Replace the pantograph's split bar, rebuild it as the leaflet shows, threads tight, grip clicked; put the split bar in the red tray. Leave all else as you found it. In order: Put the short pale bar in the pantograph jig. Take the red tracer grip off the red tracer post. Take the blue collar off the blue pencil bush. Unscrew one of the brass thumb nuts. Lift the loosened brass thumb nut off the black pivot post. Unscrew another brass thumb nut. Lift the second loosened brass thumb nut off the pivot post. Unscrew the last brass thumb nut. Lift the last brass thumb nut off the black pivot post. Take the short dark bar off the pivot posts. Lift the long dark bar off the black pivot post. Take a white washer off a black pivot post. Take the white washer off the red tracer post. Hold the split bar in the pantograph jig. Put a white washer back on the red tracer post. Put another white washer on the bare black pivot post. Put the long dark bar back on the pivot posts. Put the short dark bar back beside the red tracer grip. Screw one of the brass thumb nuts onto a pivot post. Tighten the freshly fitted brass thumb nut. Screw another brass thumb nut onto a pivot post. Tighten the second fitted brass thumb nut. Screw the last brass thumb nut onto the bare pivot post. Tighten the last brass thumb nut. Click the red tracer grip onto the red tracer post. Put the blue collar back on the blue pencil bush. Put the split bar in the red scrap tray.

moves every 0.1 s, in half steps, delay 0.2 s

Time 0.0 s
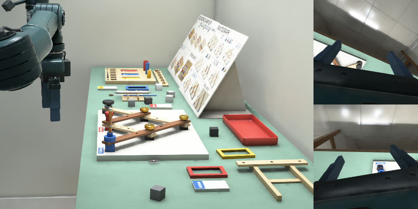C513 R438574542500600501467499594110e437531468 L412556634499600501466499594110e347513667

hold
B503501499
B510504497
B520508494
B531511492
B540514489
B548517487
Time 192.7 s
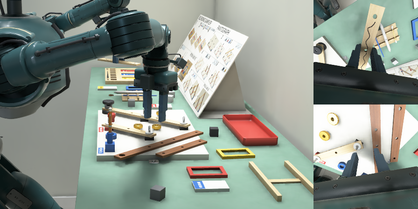C513 R500588583500600500575501434038e485524511 L467572705499600501556500583024e404547731

R510500487
hold
R500500500
hold
R500504500
R500518500
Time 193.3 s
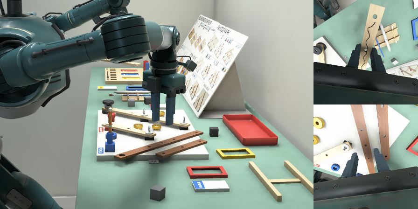C513 R504588577500600501571501429038e483526505 L467572705499600501556500583024e404547731

R498536501
R498554501e508516506
R498562501
R500550500
R500534500
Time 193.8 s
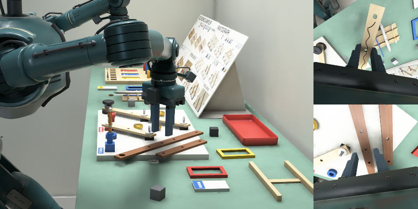C513 R504597577500600500571501429038e484528506 L467572704499600501556500583024e404547731

R500516500
R500504500
hold
hold
R500500500500500500481
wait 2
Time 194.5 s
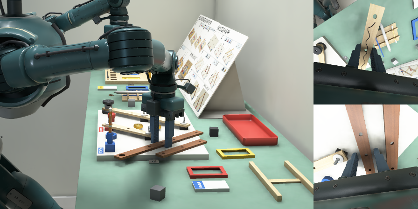C513 R504603577500600501571501429038e486532506 L467572704499600501556500583024e404547731

hold
hold
hold
R500496500
R500478500
R502456499
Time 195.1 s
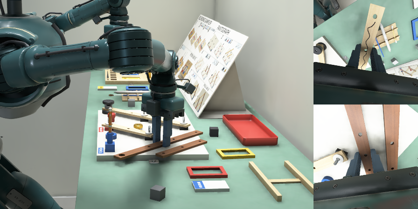C513 R504603577500600501571501429025e486532506 L467572704499600501556500583024e404547731

R502428499
R500406500
R498394501
R493398511e486450512
R474428538498502501500
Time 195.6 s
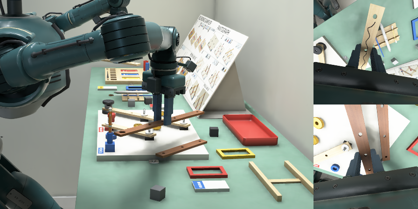C513 R504586577500600501571501429025e483526505 L467572704499600501556500583024e404547731

R460462561
R463490555
R475504535
R487506516
R497502505
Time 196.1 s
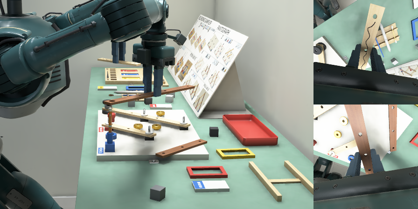C513 R496573588499600500570500429025e483516514 L467572705499600501556500583024e404547731

hold
hold
R500510500
R500520500502498499500
R499528498
R499534498
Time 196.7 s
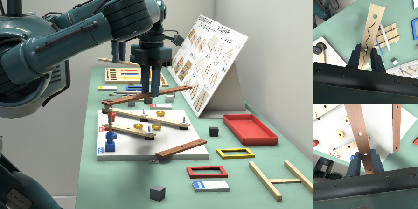C513 R495574589499600500570501429025e484516515 L467572704499600501556500583024e404547731

R500546500
R500556500
R500550500
R500536500
R500520500
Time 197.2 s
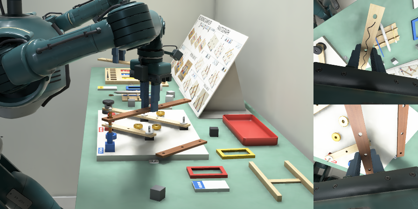C513 R495585589500600501571501429025e486521515 L467572704499600501556500583024e404547731

hold
hold
hold
R500502500
R500506500e500496503
R500510500
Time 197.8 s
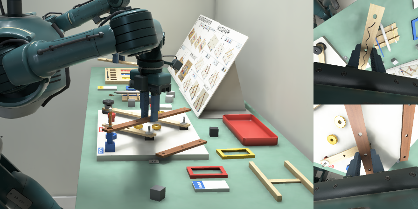C513 R495590589500600501571501429025e487524515 L467572704499600501556500583024e404547731

R500510500
R500512500
R500510500
R500510500
R500512500
